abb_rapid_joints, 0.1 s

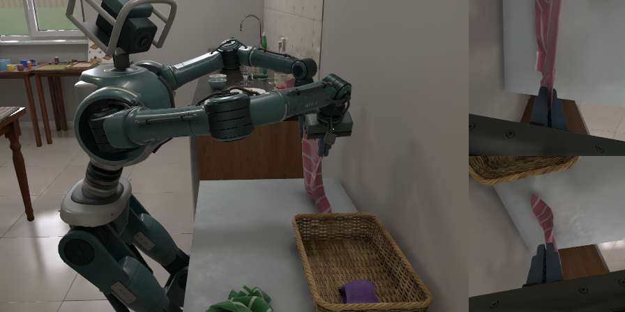R joints 104 31 -100 72 122 -73 124, 568 -101 1004, 3 45 -89, -100 -4 -5, 2. L joints 110 24 -110 74 109 -83 -49, 556 137 977, 4 0 -100, -99 9 -4, 2. Torso joints 341. Base. Camera 318 -1151 1395, 1 93 -36, 100 -1 -1
T_ROB_R: MoveAbsJ [103.9,31.0,-99.9,71.7,122.2,-72.9,124.1], vmax, fine, tool0;
T_ROB_R: g_MoveTo 1.7;
T_ROB_L: MoveAbsJ [109.9,24.0,-110.1,74.1,109.1,-82.6,-49.4], vmax, fine, tool0;
T_ROB_L: g_MoveTo 2.0;
Set_torso [340.6];
Set_base [0.0,0.0,0.0];

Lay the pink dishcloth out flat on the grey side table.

T_ROB_R: MoveAbsJ [105.0,38.1,-102.8,89.7,114.9,-65.1,131.5], vmax, fine, tool0;
T_ROB_R: g_MoveTo 0.0;
T_ROB_L: MoveAbsJ [110.8,29.8,-111.7,90.0,104.2,-76.7,-39.9], vmax, fine, tool0;
T_ROB_L: g_MoveTo 0.0;
Set_torso [341.9];
